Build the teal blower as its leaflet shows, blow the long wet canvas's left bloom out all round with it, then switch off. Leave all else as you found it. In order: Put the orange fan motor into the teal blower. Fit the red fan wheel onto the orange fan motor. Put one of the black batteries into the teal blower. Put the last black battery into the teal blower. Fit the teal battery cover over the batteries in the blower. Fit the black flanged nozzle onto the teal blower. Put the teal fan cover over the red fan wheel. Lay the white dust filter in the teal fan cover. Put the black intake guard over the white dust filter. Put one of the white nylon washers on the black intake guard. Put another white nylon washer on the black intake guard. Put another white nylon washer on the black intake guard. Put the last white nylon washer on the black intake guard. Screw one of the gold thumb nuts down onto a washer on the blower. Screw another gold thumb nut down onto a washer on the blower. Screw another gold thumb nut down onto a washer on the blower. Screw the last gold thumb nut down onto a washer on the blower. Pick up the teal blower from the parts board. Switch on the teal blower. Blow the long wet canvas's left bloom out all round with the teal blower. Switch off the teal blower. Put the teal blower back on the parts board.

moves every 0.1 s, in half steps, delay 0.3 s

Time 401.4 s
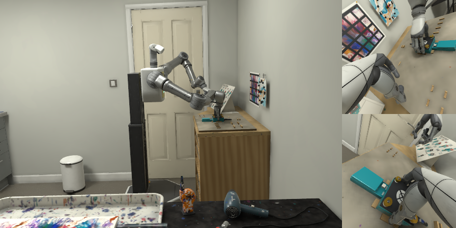C511 R595629871500600499503501600090t510499634i525607636m507603635r489603631e545578775 L587604934500600500419500559012t516469622i518429623m507453580r489457571e528498999

Rt503555491i499475501
Rt503556491
Rt503556491r500490500 Li500500501
Rt503555491m500481498 Lt501491501i499492505m500501505r500500501
Rt503555491r500489501 Lt505471502i499465506m499490532r500501517
Rt503555491 Lt510445493i504435493m497445555r496473551
Rt503555491 Lt512439481i507431479m498396535r493418551
Rt502555491r500490500 Li509453477m499398501r492394520
Rt502555491 Lt505478485i508480485m500438479r495412483
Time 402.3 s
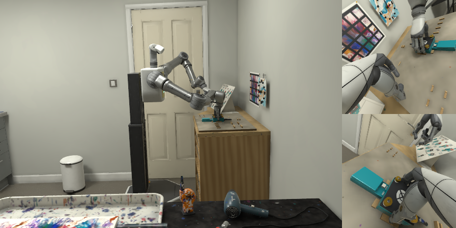C511 R595629871500600499503501600086t510500634i525602637m507602635r489602631e545578775 L587604934500600500419500559008t518460624i517417629m506454590r489458575e528498999

Rt502555491 Lt502491491i505496496m501481487r499468484
Rt502555491 Lt500501500i499512512m500499500r500494494
Rt502555491r500489501 Lt498512500i491539525m499540518r501525514
Rt502555491 Lt495531495i490572527m500593504r505577511
Rt502555491 Lt494545485i495578515m502601466r507601474
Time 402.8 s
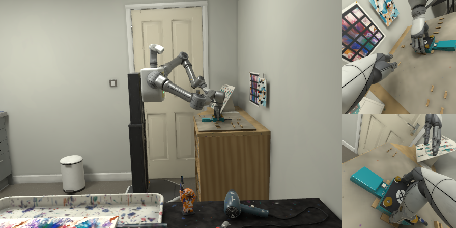C511 R595629871500600500503500600086t510500634i525602637m507602635r489602631e545578775 L587604934500600500419500559038t529399605i527348609m504341617r481348611e528498999

Rt502555491r500490500 Lt495540482i500555502m503567446r507577447
Rt502555491 Lt498523483i502534496r503531450
Rt502555491i499477501 Li501516496m501504485r501504478
Rt502555492i499477502 Lt500504497i500508498m500501496r500500494
R497496499t502555492r500489501 L497496497r500500498
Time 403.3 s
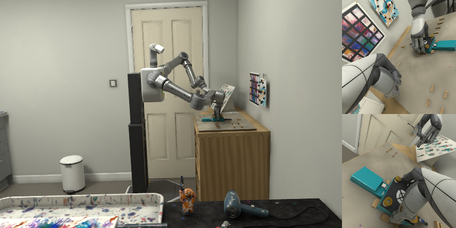C511 R595629871500600500503500600086t510500634i525602637m507602635r489602631e545578775 L586604934500600500419500559000t523442595i518432638m506449596r488453595e527498999

R497482499t502555492 L497486497t500501499m500500499
R497466499t501555491 L497476499r500500499
R497452499t501555491r500490500 L497464499
R497444499t501555491 L495458498500502500500
R497434497t501555491 L498458494495508498500
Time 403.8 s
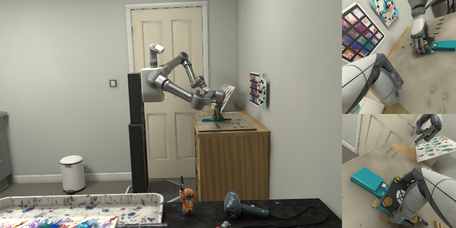C511 R595627871500600499503501600086t510500634i525603637m507602635r489602631e545576775 L587602934501600500420500559000t523452586i519448635m507453581r489457572e527496999

R497430492501504502500t501555491r500489501 L501460496490516495500
R499438484506524506500t501555491 L502464495485526494500
R501452472512544511500t501555491 L504470492482532491500
R500462462515554514500t501555491 L502472489480534490500
R499466460518558515500t501555491 L503472490478534491500
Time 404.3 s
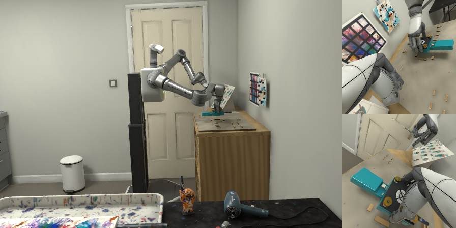C511 R595613870500600500504500600086t510500634i525603637m507602635r489602631e547570773 L587593933502600496423504564000t523452586i519448635m507453580r489457571e521492999

R499468460518558515500t501555491 L503470490478534491500
R499470460518558515500t501555491 L505472490478534491500
R498470458516558516500t501555491 L506472492478534491500e511538509
R498470458516556516500t501555492m499481499 L506474492478534491500e515542507
R497468461516556516500t501555492 L506474492480532490500e523536500
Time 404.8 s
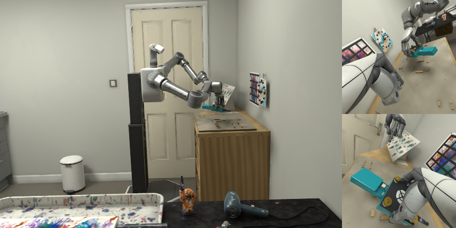C511 R595602862491598516552490585086t510500634i525603637m507602635r489602631e538573761 L589585930506597476448524582000t523452586i519448635m507453580r489457571e517499999

R497468461515558514500t501555491 L505474490480532492500
R497470461517558513500t500555491 L505476490480532492500
R496472463518556515500t500555491 L505478490480530492500
R495474468513548514500t500555491 L503482490484524495500
R495478474510540511500t500555491i499477502 L502484493488520496500
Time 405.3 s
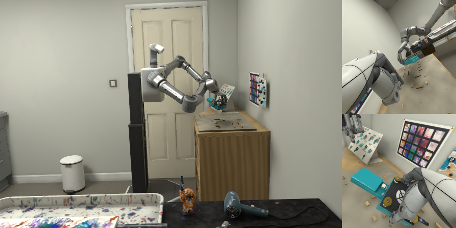C511 R595594852493593536590491543086t510500634i525603637m506602636r489602631e527578753 L591577927504590456479544587000t523452586i519448635m507453580r489457571e520507999

R495482480509530508500t500555491 L501488496490516495500
R497486486506522506500t500555491 L501490496492512496500
Rt500555491 L499494496
R497496497500502500500t500555491
Rt500555491
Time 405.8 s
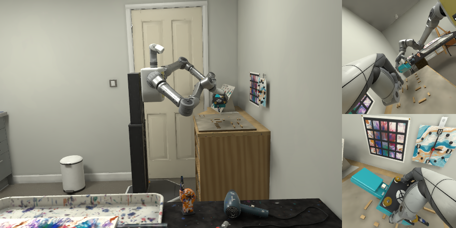C511 R595588844501587549600498501086t510500634i525603637m506602636r489602632e522583752 L592573925498583444501556583000t523452586i519448635m507453580r489457571e527510999

Rt500555491
Rt499555491r501489501 B500499499
Rt499555491 B501493492
Rt499555491 B503481480
Rt499555491r500490500 B505467466
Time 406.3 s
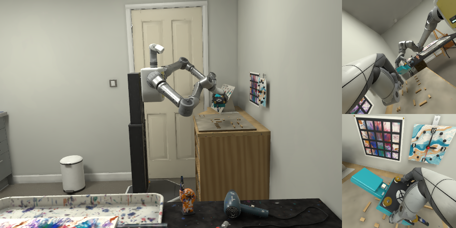C511 R595588844502586550600499496086t510500634i525603637m506602636r489602632e522584752 L592572925497582443503557582000t523452586i519448635m507453580r489457571e528511999

Rt499555491 B505454453
Rt499555491 B506445444
Rt499555491r501489501 B506441439
Rt499555491 B506440437
Rt499555491i499477502 B506443440
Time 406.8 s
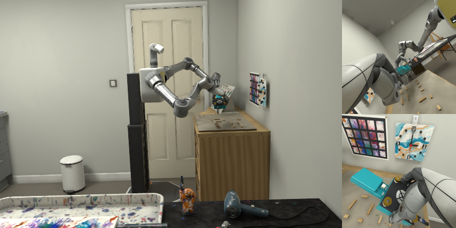C511 R592588817507587549599500486086t510500634i525603637m506602636r489602631e510583732 L597572898492581443511558581000t523452586i519448634m507453580r489457571e542511988

Rt499555491 B506449446
Rt499555491r500490501 B505458455
Rt499555491 B504469467
Rt499555491 B502482481
Rt498555491 B502492491
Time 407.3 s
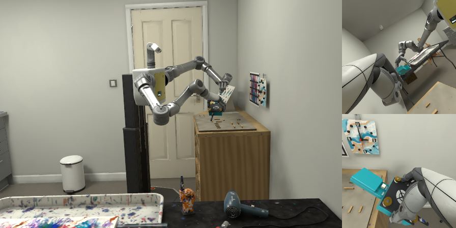C511 R575588754518586547594500465086t510500634i525603637m506602636r489602632e477584691 L598572831479582447529557577000t523452586i519448634m507453580r489457571e564511934

Rt498555491 B506490487
Rt498555491 B513479474
Rt498555491 B519466461
Rt498555491 B523456450
Rt498555491i499478502 B526449441
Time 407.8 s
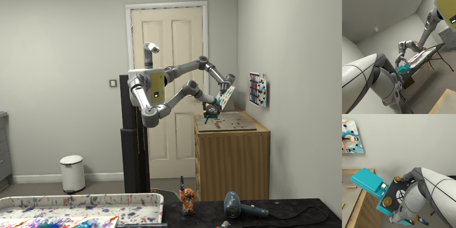C511 R566587735522587545590499457086t510500634i525603637m506602636r489602632e464584678 L595572811475582448535558574000t523452586i519448634m507453580r489457571e570511914

Rt498555491 B528447438
Rt498555491 B528447439
Rt498555491 B526451443
Rt498555491 B522458450
Rt498555491 B517467460
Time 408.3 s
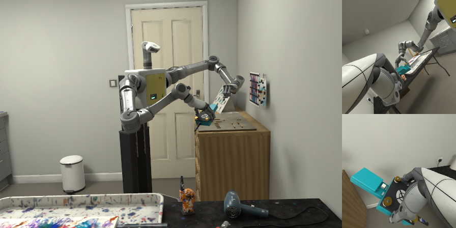C511 R547588683530586540580500440086t510500634i525604637m506602636r489602632e435583650 L590572751465582455549557566000t523452586i519448634m507453580r489457571e586511860

Rt498555491 B512478473
Rt498555491 B506490488
Rt498555491 B506495491
Rt498555491 L506500513498500501500 B514491483
R501498497t498555491 B524482469
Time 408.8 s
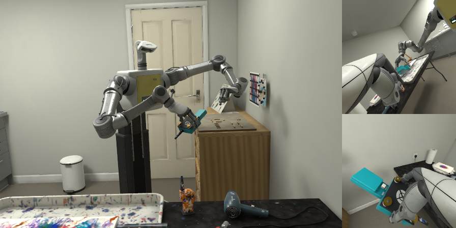C511 R521588644537586535569500428086t510500634i525604637m506602636r489602632e406584631 L576572705458582461560557557000t523452586i519448634m507453580r489457571e590511813

Rt497555491 B533473457
Rt497555491 B541467447
Rt497555491 B545464442
Rt497555491 B545462439
Rt497555491 B544463441
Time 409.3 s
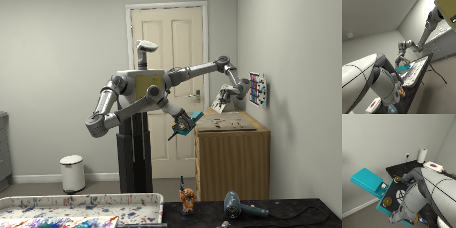C511 R512587628539587530562499422086t510500634i525604637m506602636r489602632e394584622 L572572683454581464564558550000t523452586i519448634m507453580r489457571e594511785

Rt497555491 B540467446
Rt497555491 B534473454
Rt497555491 B526479464
Rt497555491 B517487477
Rt497555491
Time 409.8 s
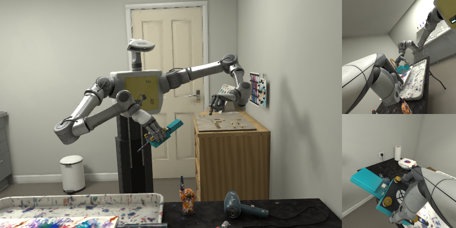C511 R478588583545586521543500410086t510500634i525604637m506602636r489602632e363584605 L548572624448582476574557535000t523452586i519448634m507453580r489457571e594511721

Rt497555491m500480499 B502500498
Rt497555491 B501500499
Rt497555491 B503499497
Rt497555491 B505499496
Rt497555491i499479502 B507498494
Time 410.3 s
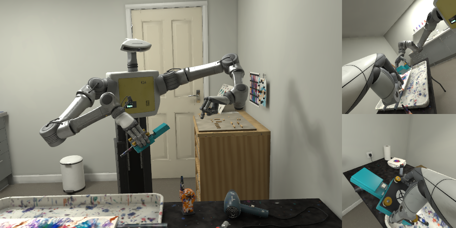C511 R465588571547586518537500407086t510500634i525604637m507602636r489602632e352584601 L538572606446582480576557529000t523452586i519448634m507453580r489457571e591511700

Rt497555491 B507498493
Rt497555491 B508498492
Rt497555491r501490501 B509498491
Rt497555491 B509498491
Rt497555491 B509498490
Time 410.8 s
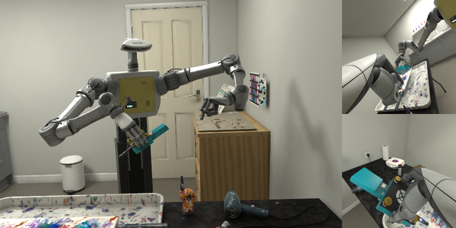C511 R463588567547586517535500406086t510500634i526604637m507602636r489602632e350584600 L536572601446582481577557528000t523452586i519448634m507453580r489457571e591511693

Rt497555491 B510497490
Rt497555491 B510497490
Rt497555491 B510498490
Rt497555491 B510498490
Rt497555491 B509498491
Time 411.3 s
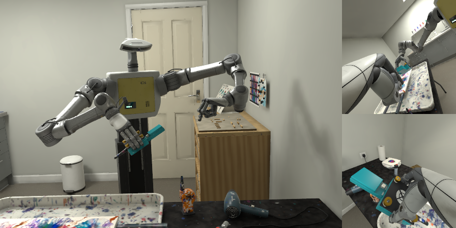C511 R458588562548587515531500405086t510500634i526604637m507602636r490603632e347584598 L533572593445582483578558525000t523452586i519448634m507453580r489457571e590511683

Rt497555491 B508498492
Rt497555491 B507498492
Rt497555491 B506498493
Rt497555491 B505498495
Rt497555491 B504499496
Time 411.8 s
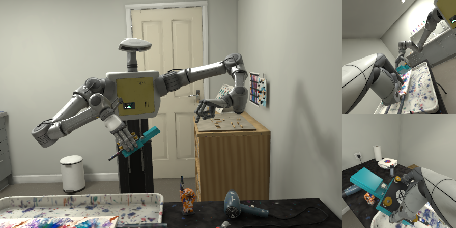C511 R453588556548587514528500404086t510500634i526604637m507602636r490603632e343584596 L529572584445582485579557523000t523452586i519448634m507453580r489457571e590511672

Rt497555491 B503500497
Rt497555491
Rt497555491 B501500499
Rt497555491 B502499498
Rt497555491 B503499497
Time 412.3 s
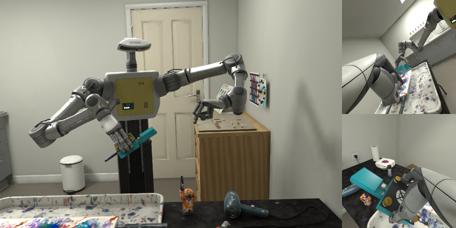C511 R450588553549587513526500403086t510500634i526604637m507602636r490603632e341584595 L526572580444582486579557521000t523452586i519448634m507453580r489457571e589511667

Rt497555491 B505499496
Rt497555491 B506498494
Rt497555491 B507498492
Rt497555491 B508498491
Rt497555491 B509498491
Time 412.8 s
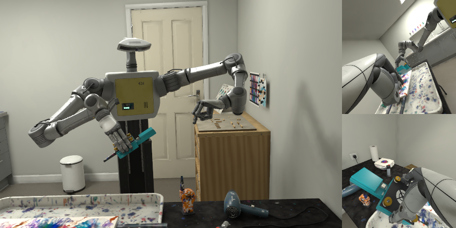C511 R449588551549587512525499403086t510500634i526604637m507602636r490603632e340584594 L525572578444582486579557520000t523452586i519448634m507453580r489457571e589511664

Rt497555491 B510498491
Rt497555491 B510498490
Rt497555491 B510497490
Rt497555491 B510497490
Rt497555491 B509498491
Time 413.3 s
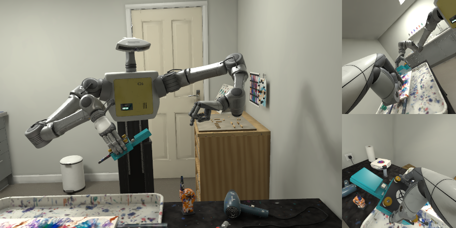C511 R443588546549587510522499402086t510500634i526604637m507602636r490603632e336584593 L521572569444582488580557517000t523452586i519448634m507453580r489457571e587511652

Rt497555491 B508498492
Rt497555491 B507498492
Rt497555491 B506498493
Rt497555491 B505499495
Rt497555491 B504499497
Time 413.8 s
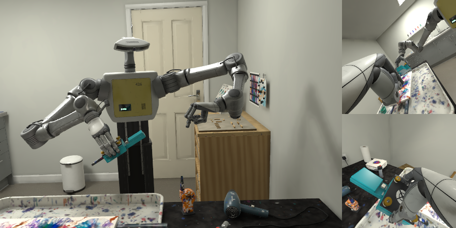C511 R438588541549587509519500402086t510500634i526604637m507602636r490603632e333584591 L516572562443582490581557515000t523452586i519448634m507453580r489457571e586511644

Rt497555491
Rt497555491i498479502
Rt497555491 B501500498
Rt497555491 B503500497
Rt497555491 B505499496
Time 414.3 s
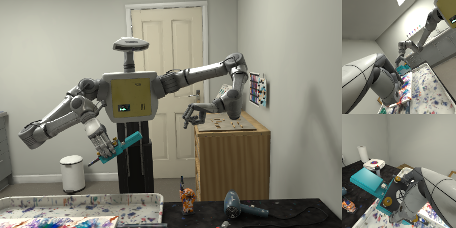C511 R435588538549587508517500401086t510500634i526604637m507602636r490603632e331584591 L514572558443582491581557513000t523452586i519448634m507453580r489457571e585511639

Rt497555491 B506498494
Rt497555491 B507498493
Rt497555491 B508498492
Rt497555491 B509498491
Rt497555491 B509498490
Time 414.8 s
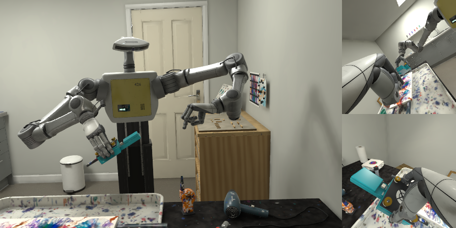C511 R434588537549587507516500401086t510500634i525604637m507602636r490602632e330584590 L512572555443582492581558512000t523452586i519448634m507453580r489457571e584511635

Rt497555491 B509498490
Rt497555491r500490501 B510497490
Rt497555491i499479502 B510497490
Rt497555491 B509498491
Rt497555491 B508498492
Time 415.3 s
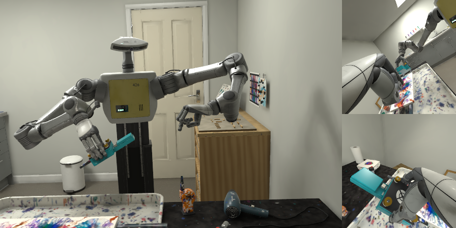C511 R428588532550587506512500401086t510500634i525604637m507602636r490602632e326584589 L507572548443582494581557510000t523452586i519448634m507453580r489457571e582511625

Rt497555491 B508498492
Rt497555491 B507498493
Rt497555491 B505499495
Rt497555491 B503499496
Rt497555491 B502500498
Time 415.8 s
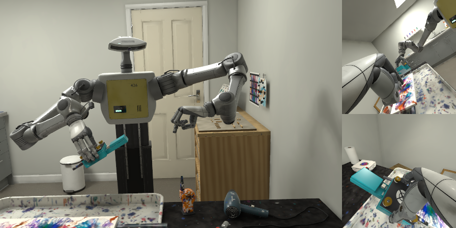C511 R422588527550587504509500400086t510500634i526604637m507602636r490602632e322584588 L502572541443582496582557507000t523452586i519448634m507453580r489457571e579511615

Rt497555491
Rt497555491 B501500499
Rt497555491 B503499497
Rt497555491 B505498495
Rt497555491 B506498493
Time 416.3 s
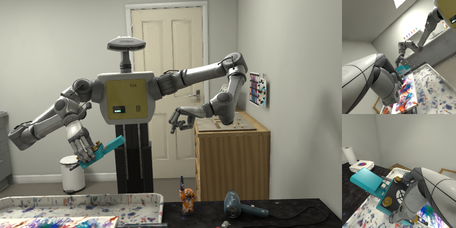C511 R420588526550587503508500400086t510500634i526604637m507602636r490602632e321584588 L500572538443582496582557506000t523452586i519448634m507453580r489457571e578511611

Rt497555491 B507498492
Rt497555491 B509498492
Rt497555491 B510498491
Rt497555491 B510498490
Rt497555491 B509498490
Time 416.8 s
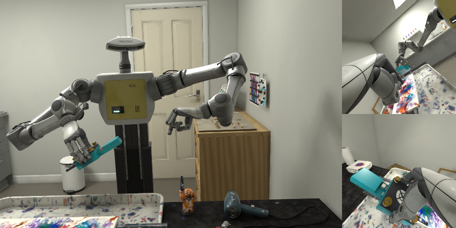C511 R416588523550587502505500400086t510500634i526604637m507602636r490602632e319584587 L496572534443582498582557504000t523452586i519448634m507453580r489457571e576511606

Rt497555491 B509498491
Rt497555491 B509498491
Rt497555491 B508498492
Rt497555491 B506498494
Rt497555491 B505498495
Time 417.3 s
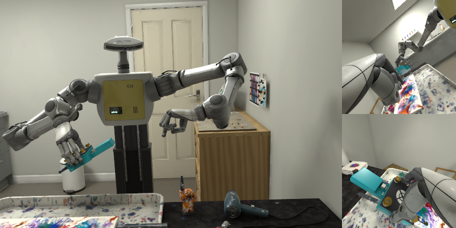C511 R410588519550587501502500400086t510500634i526604637m507602636r490602632e315584586 L491572526443582500582557501000t523452586i519448634m507453580r489457571e573511596

Rt497555491 B503499496
Rt497555491
Rt497555491
Rt497555491
Rt497555491
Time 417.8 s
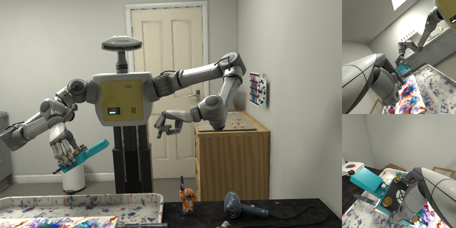C511 R405588516550587499500500400086t510500634i526604637m507602636r490602632e312584586 L486572522443582501582557499000t523452586i519448634m507453580r489457571e570511589

Rt497555491
Rt497555491
Rt497555491
Rt497555491
Rt497555491
